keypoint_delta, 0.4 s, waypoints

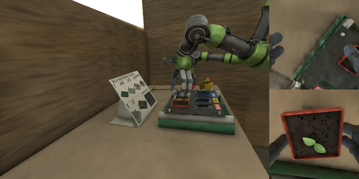R 421 269 1207, 0 100 0, 100 0 -9, 80, tips 0 -48 145, 12 49 147, -12 49 147. L 165 154 591, -17 99 -2, -14 0 99, 97, tips 0 58 146, 12 -57 146, -12 -57 147. Base. Camera 356, -2 22 98, 100 9 0

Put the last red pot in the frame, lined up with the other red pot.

R495462477515499490485499508t500511499i500490500m500489500 L500500500t500500500i500500501m500499500 B500500500
